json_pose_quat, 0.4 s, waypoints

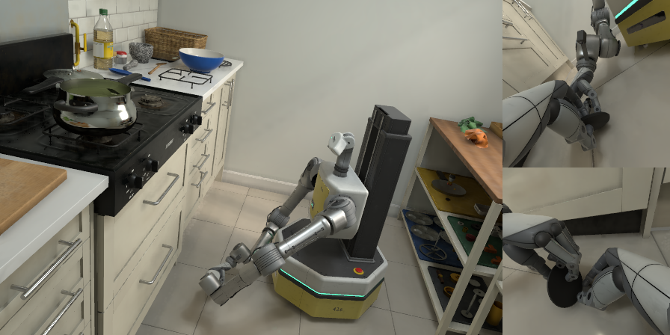R 570 105 15, 8 71 -70, 99 -15 -5, 4, tips 16 36 134, 17 65 135, 7 47 80, -11 44 71. L 572 133 48, -3 -29 -96, 11 95 -29, 6, tips 16 -31 123, 19 -60 124, 7 -47 80, -11 -43 71. Base. Camera 708 1719 1408, -13 -91 -40, -99 7 15
{"right": {"position": [0.570, 0.105, 0.015], "rotation": [0.268, -0.706, -0.592, -0.281], "gripper": 0.004, "thumb": [0.016, 0.036, 0.134], "index": [0.017, 0.065, 0.135], "middle": [0.007, 0.047, 0.080], "ring": [-0.011, 0.044, 0.071]}, "left": {"position": [0.572, 0.133, 0.048], "rotation": [0.008, -0.057, -0.987, 0.147], "gripper": 0.006, "thumb": [0.016, -0.031, 0.123], "index": [0.019, -0.060, 0.124], "middle": [0.007, -0.047, 0.080], "ring": [-0.011, -0.043, 0.071]}, "base": [0.000, 0.000, 0.000]}

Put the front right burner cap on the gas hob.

{"right": {"gripper": 0.005, "thumb": [0.016, 0.035, 0.135], "middle": [0.007, 0.047, 0.081], "ring": [-0.011, 0.044, 0.072]}, "left": {"position": [0.571, 0.134, 0.048], "gripper": 0.000, "thumb": [0.018, -0.040, 0.121], "index": [0.021, -0.052, 0.121], "middle": [0.007, -0.047, 0.077], "ring": [-0.011, -0.043, 0.068]}}
